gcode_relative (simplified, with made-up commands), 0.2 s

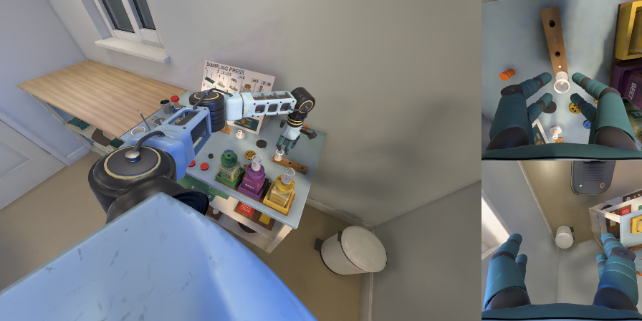R 343 -335 413, 0 0 -100, 0 100 0, 112, tips 19 -66 131, 19 66 131, -19 66 131, -19 -66 131. L 569 277 115, 0 0 -100, -99 -16 0, 29, tips 19 22 132, 19 -23 131, -19 -23 131, -19 22 131. Base. Head 48 52. Camera 104 55 631, 41 46 -79, 74 -67 0

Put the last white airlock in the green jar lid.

T2 G91 G1 X-1.4 Y8.5 Z-13.8 A0.0 B0.1 C0.5 S28.6
